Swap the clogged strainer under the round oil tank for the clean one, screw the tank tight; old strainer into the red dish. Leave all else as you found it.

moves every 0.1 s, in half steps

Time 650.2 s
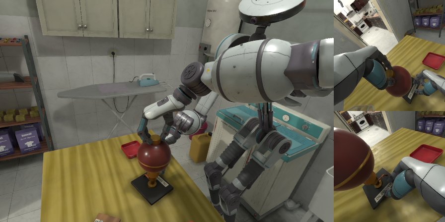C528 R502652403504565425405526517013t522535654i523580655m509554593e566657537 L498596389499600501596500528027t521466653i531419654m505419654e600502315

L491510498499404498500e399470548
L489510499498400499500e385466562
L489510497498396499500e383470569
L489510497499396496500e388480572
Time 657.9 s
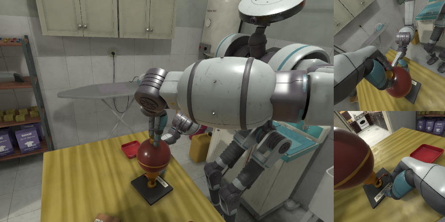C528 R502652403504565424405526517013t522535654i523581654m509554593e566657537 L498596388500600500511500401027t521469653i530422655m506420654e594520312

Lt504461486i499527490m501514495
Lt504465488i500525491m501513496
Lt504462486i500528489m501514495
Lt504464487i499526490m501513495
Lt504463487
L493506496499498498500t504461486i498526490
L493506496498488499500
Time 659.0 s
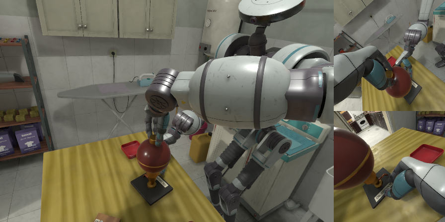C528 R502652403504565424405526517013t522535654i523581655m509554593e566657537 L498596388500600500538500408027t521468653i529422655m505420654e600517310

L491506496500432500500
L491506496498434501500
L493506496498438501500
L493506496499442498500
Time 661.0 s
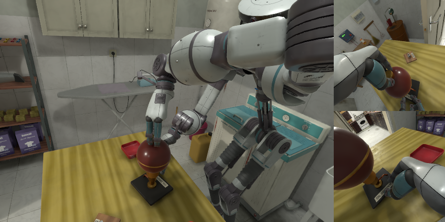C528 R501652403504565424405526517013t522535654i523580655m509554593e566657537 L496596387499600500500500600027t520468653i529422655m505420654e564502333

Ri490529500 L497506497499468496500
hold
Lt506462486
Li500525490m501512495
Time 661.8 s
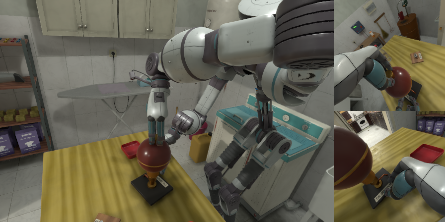C528 R501652403504565424405526517013t522535654i523580654m509554593e566657537 L496595387500600499486501599027t521468653i530422655m505420655e561501335

hold
L496498499
L495500497
hold
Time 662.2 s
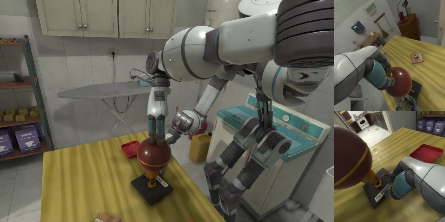C528 R502652403504565424405526517013t522535654i523580655m509554593e566657537 L496594387500600499486501599024t522467653i530425654m505419655e562500335

Ri489530499
Li499523491m501515494
hold
hold
Ri489530500 L495506497
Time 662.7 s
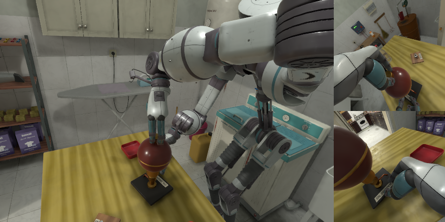C528 R501652403504565424405526517013t522535654i523581654m509554593e566657537 L496594387500600499486501599024t522466653i529424654m504419655e562500335

L495512497t503464486e498514494
Ri489530500 L495516497e495516497
L495514497e499508496
L497512497e497502503
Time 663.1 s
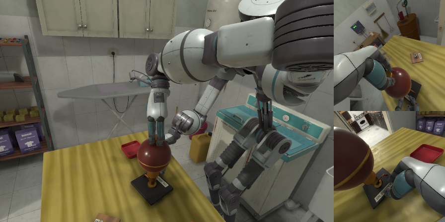C528 R502652403504565424405526517013t522535654i523581654m509554593e566657537 L496596387500600499486501599024t523467653i529425654m504420655e561502335

Lt503463486i500524490
hold
hold
L499510498502512499500
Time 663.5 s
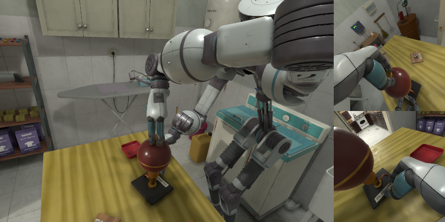C528 R502652403504565424405526517013t522535654i523580654m509554593e566657537 L496596387500600499486501599024t523467653i528425654m504420655e561502335

L499510498504524499500
L499510498504544499500
Ri489530501 L499512498502562499500e541504469
L500512500502580499500e559506458
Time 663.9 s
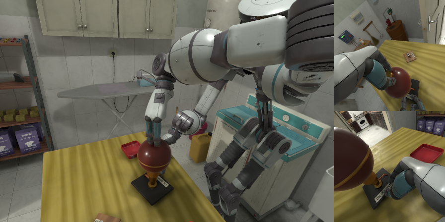C528 R502652403505565424405526517013t522535654i523580654m509554593e566657537 L496596387500600500514500599024t525467653i527425654m504421654e566501331

L500512500502590499500t500463486m502513495e576510447
L502512499502596499500e588518443
L502512499502596499500
L503512497502596499500
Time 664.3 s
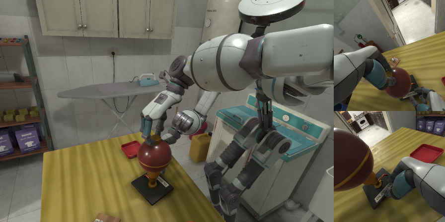C528 R502652403505565424405526517012t522535654i523580655m509554593e566657537 L496596389501600500571500570024t525467653i527425654m505421654e582503321

Ri489531500 L503512497504596501500
L503514495504596501500t498463486i502524490
Ri489532500 L502514493504594501500
L502514491504584499500
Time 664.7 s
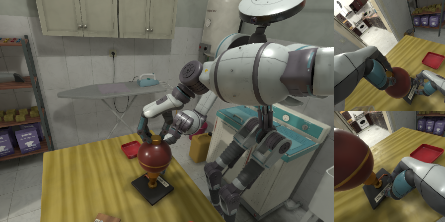C528 R502652403505565424405526516012t522535654i523580655m509554593e566657537 L497596389500600499599500511023t525466653i530426654m505420654e601508313

L499514490504572499500
L497512490504566499500
Ri489532499 L497512488504562501500i498521491
L495512489504558501500
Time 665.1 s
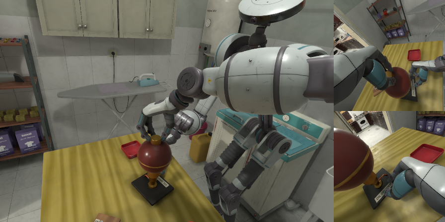C528 R502652403505565424405526516012t522535654i523580655m509554593e566657537 L498596389500600500593500463023t525466653i531427654m505420654e608509311

Ri489533499 L493512490502540499500
Ri489532500
hold
hold
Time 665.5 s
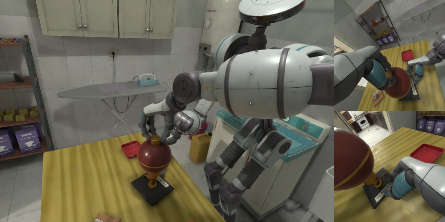C528 R502652403505565424405526516013t522535654i523581654m509554593e566657537 L499596389500600500585500447023t525466653i530427654m505420654e608510310

L491502490
L493494490
Ri489531500 L491494490
Ri489530500
Lt498464487m501515494
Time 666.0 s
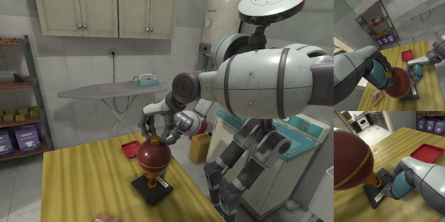C528 R502652403505565424405526516013t522535654i523581654m509554593e566657537 L499596389500600500585500447023t525466653i530426654m505420655e609510310

Ri489530501
Ri489529501
L491492492
L491490492
hold
L491490492
Lt502464486m502514494
hold
Ri489530499 L491494492t501473491i500517493m502511495
L491502492500502500500t499491498i500506498m500504499
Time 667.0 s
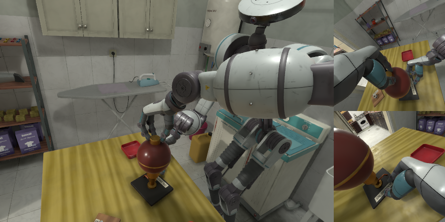C528 R502652403505565424405526516013t522535654i523581655m509554593e566657537 L499595389500600500585500447022t526465653i530426654m505419655e609509310

L491510492500504500500t499501500i499500500m499500500
L491512490500506500500i499499500m499500500
L490514488500510500500t498501500m500499500
L490514488500516500500t498501500i500500499
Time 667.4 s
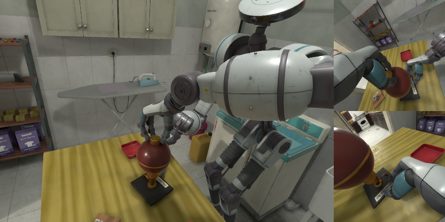C528 R502652403505565424405526516013t522535654i523582654m509554593e566657537 L498596388500600500582500442028t526468653i530422655m504418655e608510310

L491510490500526500500t498502499i500499499m500497499
L493508490501540498500t497505499i500493499m500493499
L493508492501556498500t496508500i499487500m501490500e481542493
Ri489528501 L494506493502568499500t496507500i499487500m501494500
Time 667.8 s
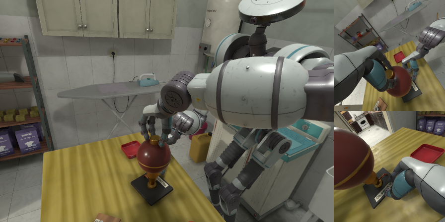C528 R502652403504565424405526516013t522535654i523581654m509554593e566657537 L498597387500600500559500420043t523475653i530412654m505410655e606516309

L494506495502576499500t498502500i500492500m501498500
L495502497502580499500i500499500
L495504497501584498500i501502501
L493504496499578498500t500499501
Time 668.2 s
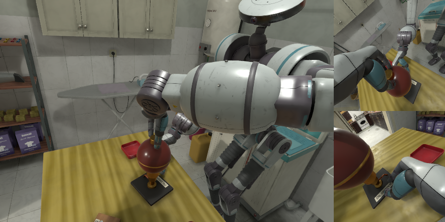C528 R502652403504565424405526517013t522535654i523581655m509554593e566657537 L499597387500600501507501400046t521475653i530409655m505409655e596522311

L493504498499570498500
L493502498501548498500i500501500
L495504497
hold
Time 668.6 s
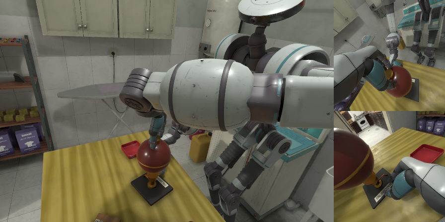C528 R501652403504565424405526517012t522535654i523580655m509554593e566657537 L498597387500600501480501402045t521475654i530410655m505409655e586523314

Ri489530499
hold
L493502498498500501500
L495500497
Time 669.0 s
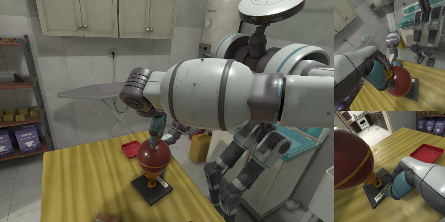C528 R501652403504565424405526517013t522535654i523581654m509554593e566657537 L498597387500600500480500402045t521475654i530410655m505409655e586522314

L495498497498500501500
hold
L495504497
Ri489530501
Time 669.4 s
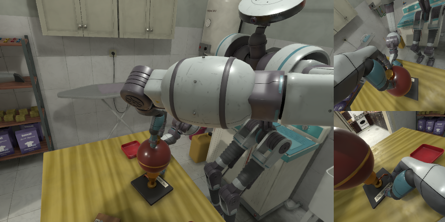C528 R502652403504565424405526517013t522535654i523581654m509554593e566657537 L498596387500600499480499402045t521475654i530410655m505409655e586522314

Lt500498500i500502500m500501500
Lt500495500i500505500m500504500
Lt500494500i500506500m500505500
Lt500494500i500506500m500505500
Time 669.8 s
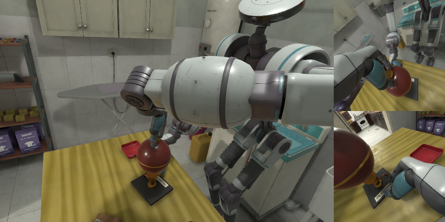C528 R502652403504565424405526517013t522535654i523581655m509554593e566657537 L498596387500600499480499402036t521470654i530415655m505413655e586522314

Lt500495500i500506500m500505500
Lt500495500i500506500m500505500
Lt500500499i500501500m500505500
Lt501490498i499508498m500503499
Lt502475493i499517495m501507497
Lt504464487i499524491m501511495
Lt503466488i500523492
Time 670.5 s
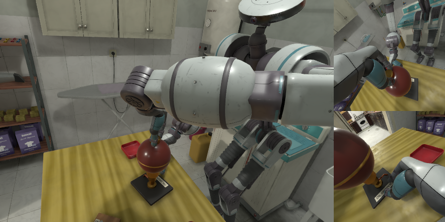C528 R502652403504565424405526517013t522535654i523581655m509554593e566657537 L498596387500600500480499402027t522466653i530419655m506417654e586522314

Lt503465488i500524492m501512496
Lt503465487i499524491
Li498525491
Ri490529499 Lt504463486m500513495
Lt504466488i499523492m500512496
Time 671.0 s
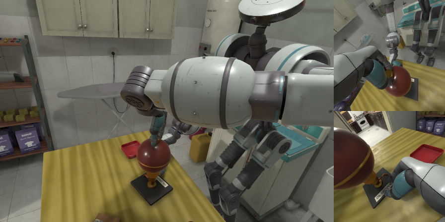C528 R502652403504565424405526517013t522535654i523581655m509554593e566657537 L499596387500600500480500402027t521465653i530419655m506417654e586522314

Lt502484496i500511497m500505498
Lt501500500i501500500m501500500
Lt500501500i500499500m501499500
Lt500501500
Ri489528501 Li499500500m500499500
Lt500501500i500499500m500498500
Lt500506500i500495500m500494500
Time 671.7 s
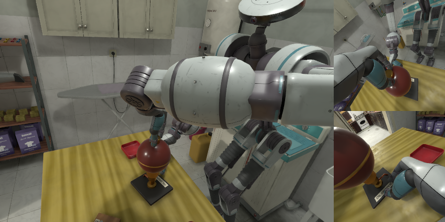C528 R502652403504565424405526517013t522535654i523582654m509554593e566657537 L498596387500600499480499402032t521468653i530416655m506415655e586522314

Lt500508499i500492499m500492499
Ri490527501 Lt500506500m500495500
Lt500502500i500498500m500499500
Lm500502500
hold
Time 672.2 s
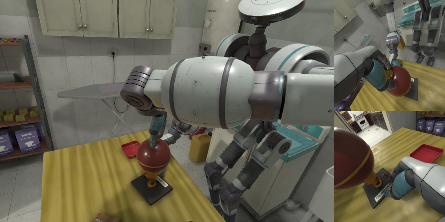C528 R501652403504565424405526517013t522535654i523581655m509554593e566657537 L498596387500600499480499402044t521475653i530410655m506410654e586522314

Lt500499500
hold
L493504498
L490506501
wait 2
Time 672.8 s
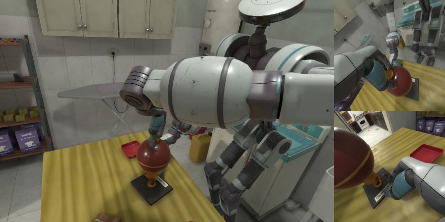C528 R502652403504565424405526517013t522535654i523581655m509554593e566657537 L498596387500600499480499402044t521474653i530410655m506410654e585522315

hold
Lt500499500i500502500
Lt500496500i500505500m500504500
Lt500495500i500506500m500505500
Lt500495500i500506500
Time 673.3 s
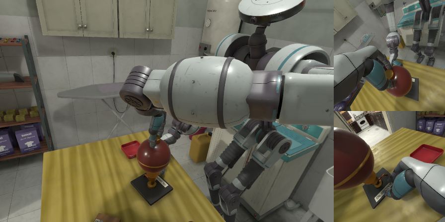C528 R502652403504565424405526517013t522535654i523581655m509554593e566657537 L498596387500600499480499402039t521472653i530413655m506412654e585522314

Lt500496500i500506500m500505500
Lt500501500i500501500m500505500
Lm500505500
Lm500505500
Lt501489498i499509498m500502499
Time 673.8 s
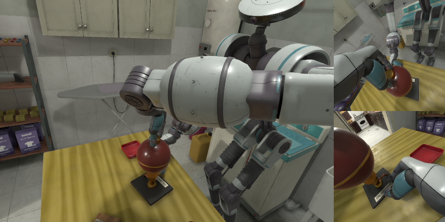C528 R502652403504565424405526517013t522535654i523581655m509554593e566657537 L498596387500600499480499402033t521471653i530416655m506418655e585522314

Lt502474493i499518495m500507497
Lt504464488i499524492m500511495
Lt503471491i500520493m500509496
Lt503473492i500519494m501509497
hold
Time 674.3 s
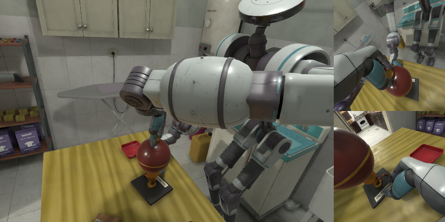C528 R502652403504565424405526517013t522535654i523581655m509554593e566657537 L498596387500600500480500402028t521467653i530419655m505420654e585522314

Ri490529500 Lt503471491i499521493
Lt503469490m500509497
L495506497501492498500i499522493m500510497
L495506497501482498500t503468489
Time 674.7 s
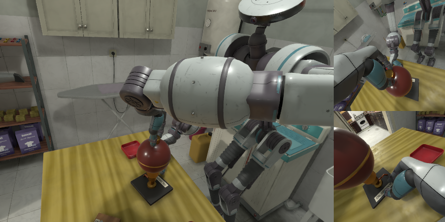C528 R502652403504565424405526517013t522535654i523581655m509554593e566657537 L498596387500600500482500402028t521467653i531419655m506420654e586522314

L493506498500462500500t504466488i498523492m501510496e535502486
L493506498500444500500t505463487i498525491m501511496
L495506497500428500500t506462486i498526490m501512496
L493506498500418500500
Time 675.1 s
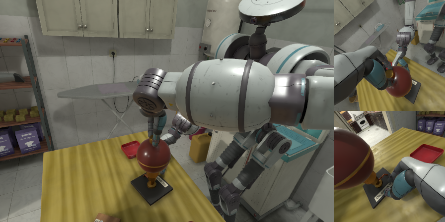C528 R502652403504565424405526517013t522535654i523581655m509554593e566657537 L498596388500600500510500401027t520467653i531420655m506420654e595521311

L493506498500416500500
L495506497500424500500e550472494
L495506497500434500500
L493508498500438500500
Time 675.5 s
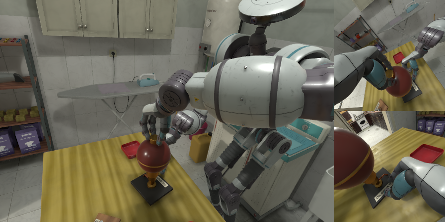C528 R502652403504565424405526517013t522535654i523581655m509554593e566657537 L498596388500600500566500425027t520467653i531420655m506420654e606515309

L493506498500442500500
L493506498499444498500e509462508
L495508497499444498500e503488503
L495508497499442498500e499516496
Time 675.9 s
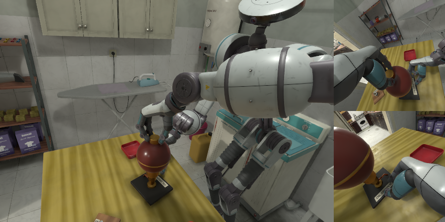C528 R502652403504565424405526517013t522535654i523581655m509554593e566657537 L497596388500600501588500453027t520467653i531420655m506420654e608508311

L495508497499438498500e489522497
L493508496499434498500e476510503
L493508496498428499500e458494512
L493508496497418497500e437484520
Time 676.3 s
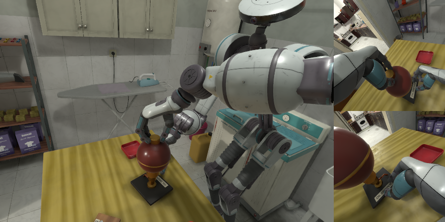C528 R502652403504565424405526517013t522535654i523581655m509554593e566657537 L497596388499600501600501502027t520467653i531420655m506420654e605510311

L493508496499412496500
L493508496499404496500
L494508495497400497500
L493508496497398497500e385468562
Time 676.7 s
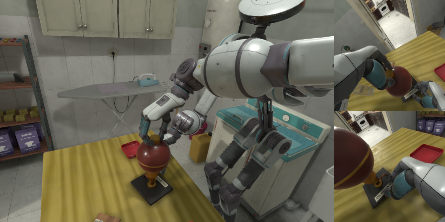C528 R502652403504565424405526517013t522535654i523581655m509554593e566657537 L497596388499600501578500563027t520467653i531420655m506420654e587504319

L494508495497396497500t507461486e389480563
L494506495499396496500e397492563
L494506495499400496500
L494506495499414496500
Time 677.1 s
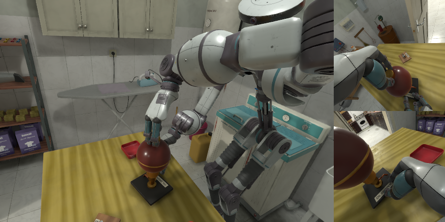C528 R502652403504565424405526517013t522535654i523581655m509554593e566657537 L497596387498600501517499599027t520467653i531420655m506420654e568501330

L495506497498434494500e451508531
L495506497499462496500
hold
Ri489529500 Lt508461486m501511496
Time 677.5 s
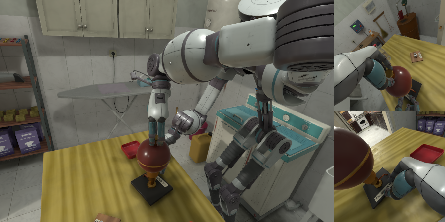C528 R501652403504565424405526517013t522535654i523581655m509554593e566657537 L497596387499600500486500599027t520467653i531420655m506420654e562502334

hold
L494504495
L494498495
L494492495
